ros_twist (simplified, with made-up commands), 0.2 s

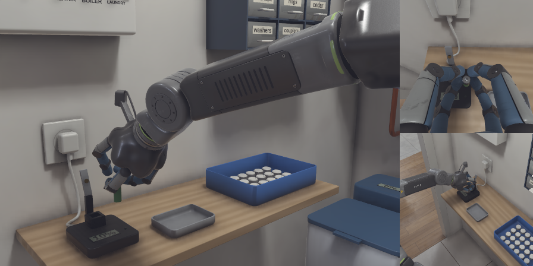R 607 -135 997, 55 -54 -63, -81 -19 -55, 15, tips 0 -15 145, 13 0 144, 2 17 145, -17 -2 145. Camera 396 546 1229, 8 -97 -22, -100 -8 0

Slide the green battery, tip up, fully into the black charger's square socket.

twist: {linear: {x: 0.114, y: 0.027, z: -0.024}, angular: {x: 0.05, y: 0.01, z: -0.06}}
gripper: {position: 0.011}
thumb: {thumb_x: 0.000, thumb_y: 0.000, thumb_z: 0.000}
index: {index_x: 0.000, index_y: 0.000, index_z: 0.000}
middle: {middle_x: 0.000, middle_y: 0.000, middle_z: 0.000}
ring: {ring_x: 0.000, ring_y: 0.000, ring_z: 0.000}
